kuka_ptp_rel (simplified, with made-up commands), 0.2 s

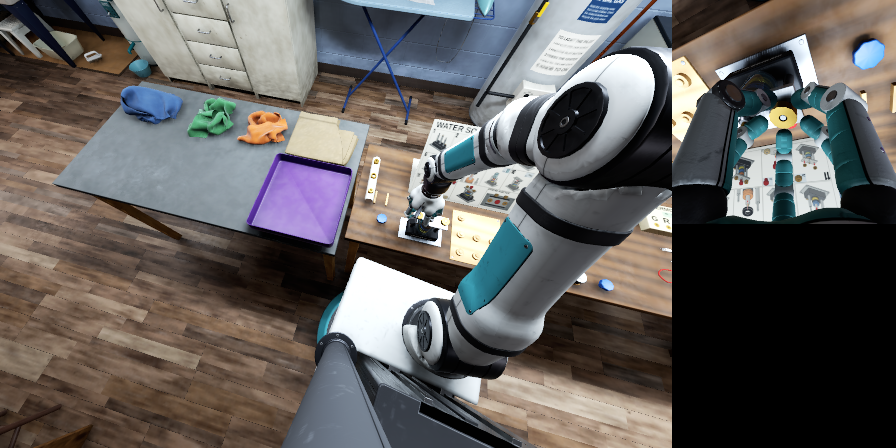R joints -14 21 131 -12 29 2, 437 71 940, 1 -10 -99, 92 38 -3, 34, tips 0 -25 146, 23 -7 147, 15 20 147, -15 20 147, -24 -8 147. Torso joints 752. Base. Camera -4 210 1674, 37 15 -92, 38 -93 0

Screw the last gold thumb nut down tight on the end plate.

PTP_REL {A1 -0.22, A2 -0.03, A3 0.11, A4 -0.86, A5 0.00, A6 -21.72}
GRIP(33.8)
